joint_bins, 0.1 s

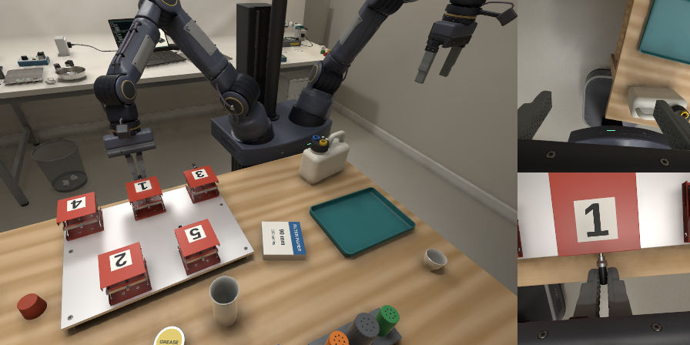R joints -34 -29 -89 104 -32 51 -44, 186 -588 80, 27 -3 -96, -12 -99 0, 8. L joints -27 29 -1 54 -18 105 22, 488 116 349, 0 0 -100, 0 -100 0, 110. Torso joints 438. Base. Camera 811 -661 556, -63 47 -62, 56 83 6

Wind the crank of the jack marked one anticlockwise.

133 130 132 133 129 125 129 18 128 128 128 128 128 128 128 255 128 128 128 128
